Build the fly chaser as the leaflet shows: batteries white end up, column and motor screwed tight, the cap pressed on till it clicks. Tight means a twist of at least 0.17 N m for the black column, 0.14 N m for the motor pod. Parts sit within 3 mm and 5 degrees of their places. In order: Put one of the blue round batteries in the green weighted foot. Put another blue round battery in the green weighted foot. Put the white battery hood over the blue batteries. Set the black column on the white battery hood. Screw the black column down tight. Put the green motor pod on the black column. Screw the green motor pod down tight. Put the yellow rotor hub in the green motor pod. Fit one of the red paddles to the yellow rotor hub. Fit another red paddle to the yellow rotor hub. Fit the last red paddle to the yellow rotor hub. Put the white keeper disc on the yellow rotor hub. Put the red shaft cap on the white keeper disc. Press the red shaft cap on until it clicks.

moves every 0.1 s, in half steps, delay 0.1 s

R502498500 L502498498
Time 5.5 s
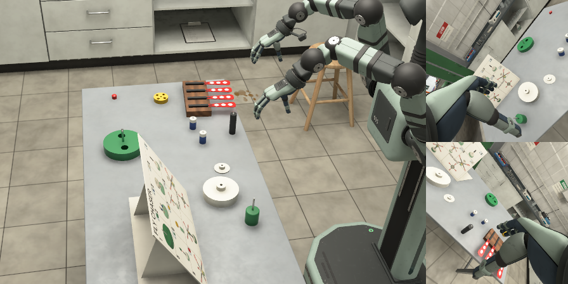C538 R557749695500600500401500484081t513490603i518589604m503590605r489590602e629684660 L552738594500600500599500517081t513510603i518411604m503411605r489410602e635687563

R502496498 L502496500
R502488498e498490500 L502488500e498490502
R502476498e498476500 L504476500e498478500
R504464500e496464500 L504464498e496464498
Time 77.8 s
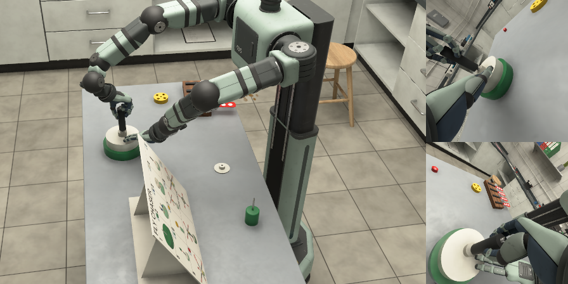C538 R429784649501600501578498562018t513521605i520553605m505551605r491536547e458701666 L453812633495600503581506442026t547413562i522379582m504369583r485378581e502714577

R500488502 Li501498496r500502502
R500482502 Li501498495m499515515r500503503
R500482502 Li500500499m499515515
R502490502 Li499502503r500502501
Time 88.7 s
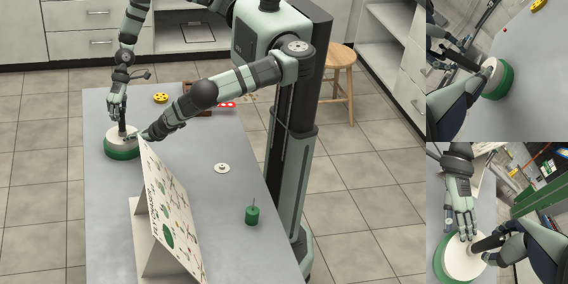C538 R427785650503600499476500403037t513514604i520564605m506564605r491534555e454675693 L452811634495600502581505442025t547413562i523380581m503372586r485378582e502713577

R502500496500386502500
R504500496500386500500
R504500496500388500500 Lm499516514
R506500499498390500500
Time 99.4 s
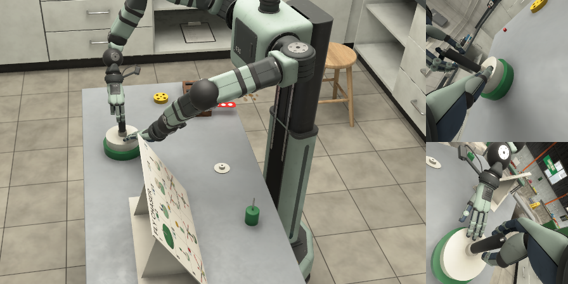C538 R427785650500600500525500403036t512515605i520563605m505564605r492534555e452682689 L452811633496600502581505442025t547413562i523380581m504371586r485378582e502713576

R506502499500388500500
R506500499500388500500
R506500503502388500500
R504500502502388500500e509578467
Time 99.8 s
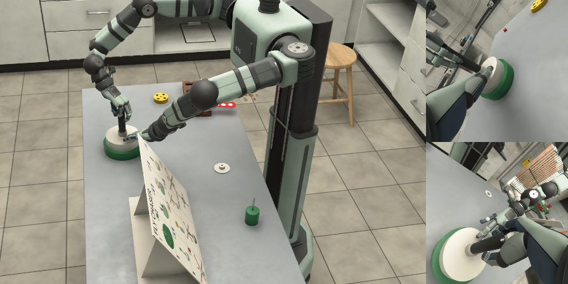C538 R428785649500600499588500452036t512515605i520563605m505564605r492534555e450699685 L452811634496600502581505442025t547413562i523380581m504372586r485378582e502713576

R506500503500390500500 Lm499517514
R508498503500390500500
R506498503502394500500
R504498502502414500500
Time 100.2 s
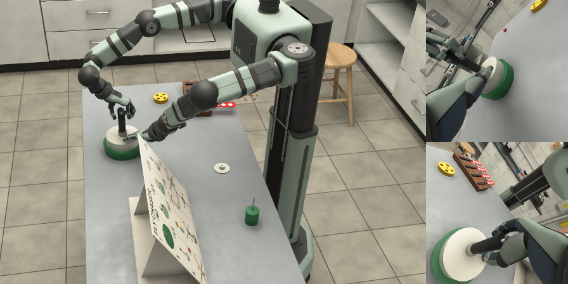C538 R429785650500600499595500530036t512515605i520563605m505564605r492534555e453711677 L452811634496600502581505442025t547413562i523380581m504371586r485378582e502713576

R504498502500442500500e515502469
R504500502500470500500
hold
Lm500517515
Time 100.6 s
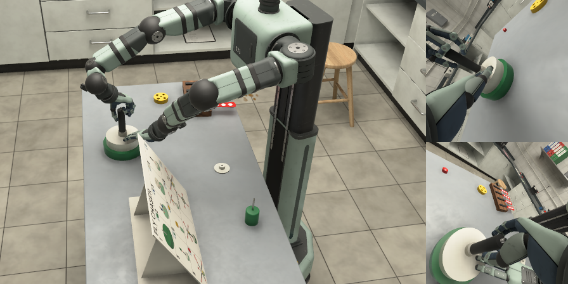C538 R429785650500600500572500570036t512515605i520563605m505564605r492534555e457712670 L452811634496600502581505442025t547413562i523380581m503371586r485378582e502713577

hold
Rt500503500i500497500m500498500
Rt500505500i500495500m500496500 Lm500517515
R502498502t500505500i500495500
Rt500505500i500495500m500496501
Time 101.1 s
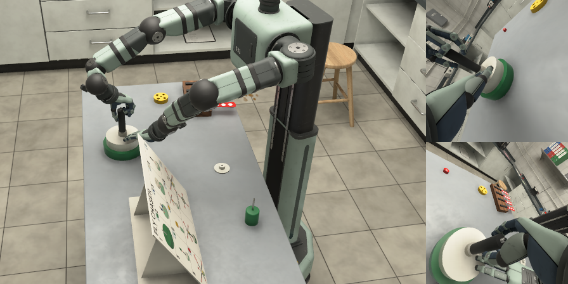C538 R429785650500600500572500570032t512517605i520561605m505562605r492534555e457712670 L452811633496600502581505442025t547413562i523380581m504371585r485378582e502713577

Rt500504500i500495500m500496501
Rt500499500i500495500m500495500
Rt500499500i500494500m500494500
Ri500494500m500494500
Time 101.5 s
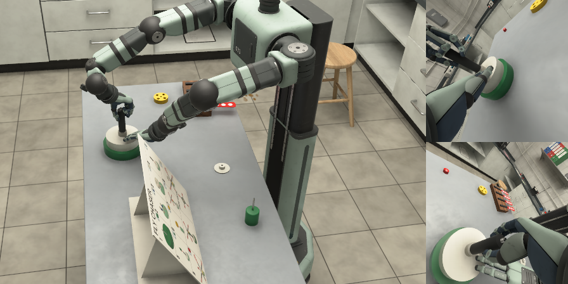C538 R429785650500600500572500570024t512519605i520555606m505557606r492534555e457712670 L452811633496600502581505442025t547413562i523380581m504371585r485378582e502713577

Ri500499500m500495500
Rm500494500
Rm500494500
Rt501503499i500498499m500498499
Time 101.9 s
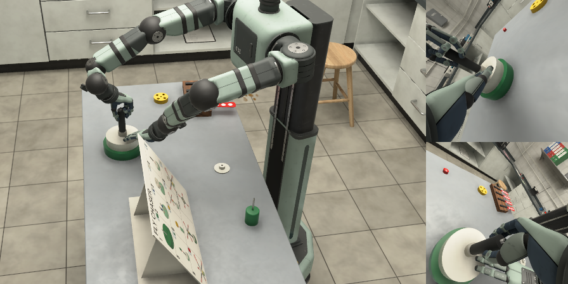C538 R429785650500600500572500570021t512518605i520553606m505551606r492534555e457712670 L452811633496600502581505442025t547413562i523380581m504371585r485378582e502713577

Rt501507499i500495499m500498498r500500499
Rt501511498i499493498m500496497r500500497
R502500500500508500500i499494499
R500500500500528500500t501509498
R500500500500552500500r500500498 Lm499518516
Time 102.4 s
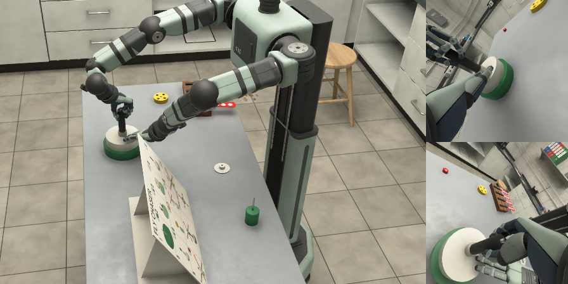C538 R429785650500600500573500568018t512520604i520552606m505550605r492534553e457712670 L452811633496600502581505442025t547413562i523380581m504371585r485378582e502713577

R500500500500582502500i499494498r500500498
R498500500500602502500t502509498i499493498m500495498r500500498
R496500500500612500500i499494498r500500498
R496498500500614500500r500500498
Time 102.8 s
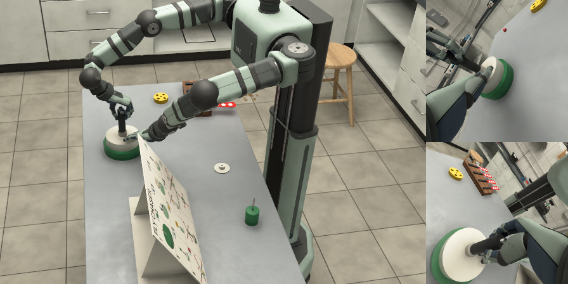C538 R429785649500600500598500522018t511520604i520552606m505550605r492534551e453708677 L452811633496600502581505442025t547413562i523380581m503371586r485378582e502713577

R496498502500614500500t502510498i499493498m499494498r500501498 Lm500517515
R496500502500612500500t502511497i499492497m499494497r500501498
R496500504500614500500r500501498
R495498506500614500500t503511498
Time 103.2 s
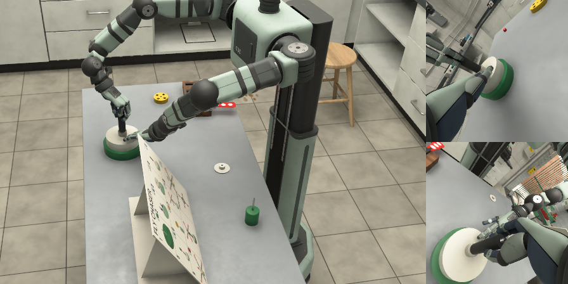C538 R428785649500600500588500453018t512521604i520553606m505550606r492535549e450695686 L452811633496600502581505442025t547413562i523380581m503371586r485378582e502713577

R495498506500612500500r500501499
R497498506500612500500
R499498508502614500500
R499500508502614500500 Lm500517514
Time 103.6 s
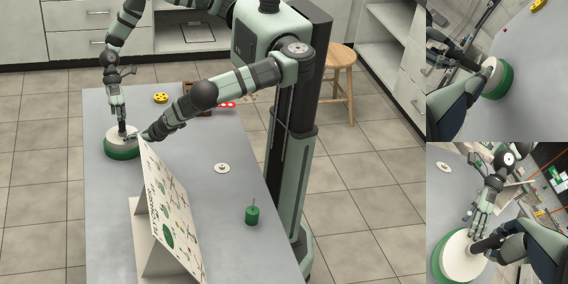C538 R427785649500600500516500401018t512521604i521553606m505550605r492536547e452681692 L452811633496600502581505442025t547413562i523380581m504371586r485378582e502713576

R501500508502614500500
R503500508502610500500
R503500508502604500500
R505502509502598500500i498490497m500495498e517488445 Lm499517515
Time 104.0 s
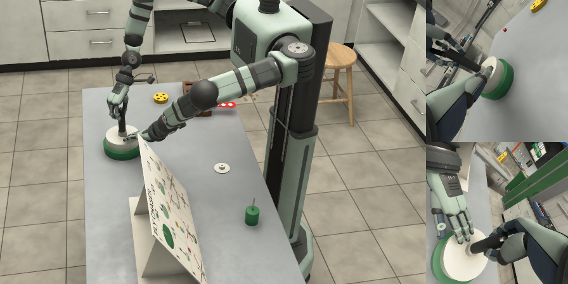C538 R427785650500600500448500414017t513522604i521553606m505550605r492536547e455673691 L452811633496600502581505442025t547413562i523380581m504371586r485378582e502713577

R505502507502594500500
R505502507502594500500
R506502505502598500500
R506502505502604500500t500509498m500496499
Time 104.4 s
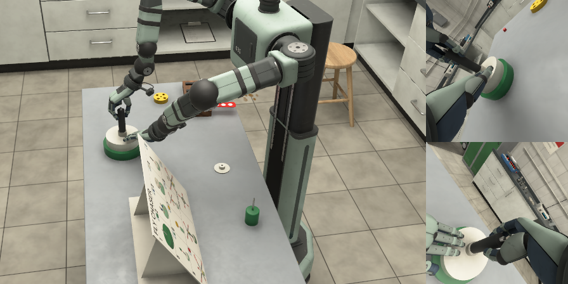C538 R427785651500600499403500476017t514522604i521554606m505549605r492536547e459672679 L452811633496600502581505442025t547413562i523380581m504371585r485378582e502713577

R506502505502612500500
R506502503502614500500
R506500503502614498500
R506500501502614498500
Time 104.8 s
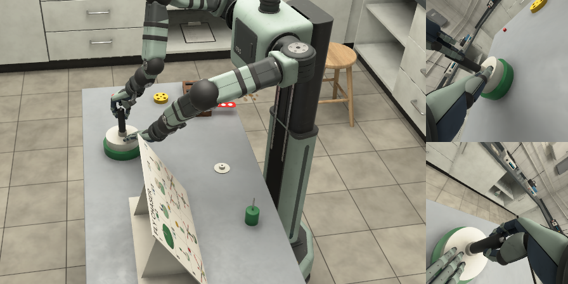C538 R428785651500600499414500551017t513521605i521553606m505549605r492536547e463679665 L452811633496600502581505442025t547413562i523380581m504371585r485378582e501713577

R506502501502602500500t501511497m500498499
R506502501502580500500
R504500500500552500500 Lm499518515
R502500500500526498500
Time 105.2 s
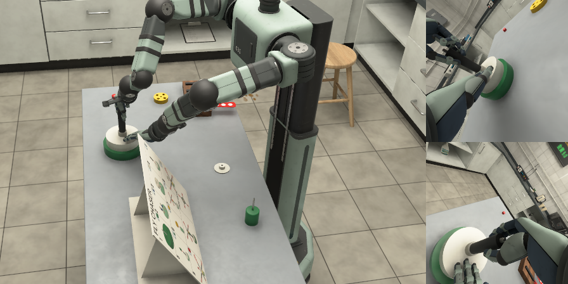C538 R429785651499600500464500593017t512521605i521552605m505549605r492536547e464690659 L452811633496600502581505442025t547413562i523380581m504371585r485378582e502713577

hold
Rt501508499i498493498m500499500
Rt501509498 Lm500518515
Rt501505499i499496499
R502500502t500501500i500499500m500499500
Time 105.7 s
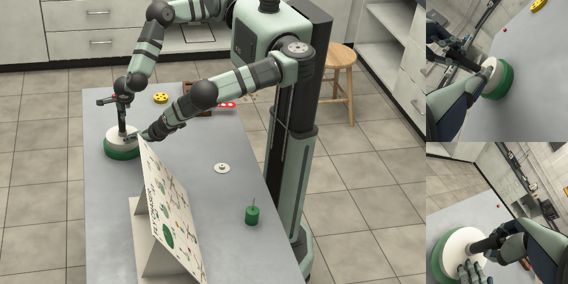C538 R429785651500600500480500598018t512520604i521552606m505549605r492536547e464693658 L452811634496600502581505442025t547413562i523380581m504372586r485378582e502713577

Rt500499500i500501500m500500499 Lm500517515
Rm500501500
Rt500499500i500501500m500502500
Ri500501500m500502500
Rt500496500i500504500m500505500
Rt500493500i500510499m500511500r500499504
Ri499509499m500512500r500498505
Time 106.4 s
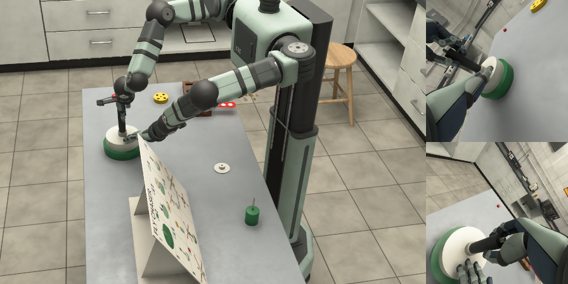C538 R429785651500600500480500598023t512518605i521555606m505552605r492536547e464692658 L452811633496600502581505442025t547413562i523380581m504371585r485378582e502713577

Rt500497500r500498506
Rt501500500i499502500r500499504
Rt501502500r500500503
Rr500500502
